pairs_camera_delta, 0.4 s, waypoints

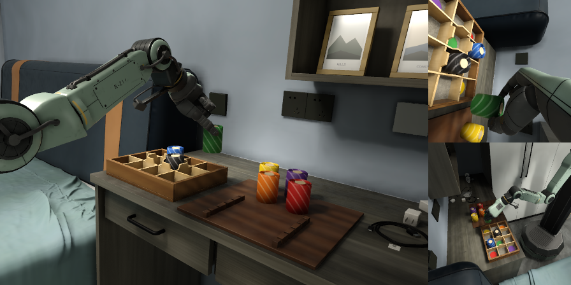R -7 -40 852, 68 70 23, -10 -22 97, 31, tips 19 21 149, 19 89 150, 8 52 78, -14 50 70. Camera 311, 6 -98 -21

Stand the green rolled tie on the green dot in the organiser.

position x=-93 y=-16 z=+42 rotation rx=+0.0 ry=+0.0 rz=+0.1 grip=-15 thumb thumb_x=+0 thumb_y=+10 thumb_z=-1 index index_x=+1 index_y=-9 index_z=-1 middle middle_x=+0 middle_y=+1 middle_z=-2 ring ring_x=+0 ring_y=+1 ring_z=-2
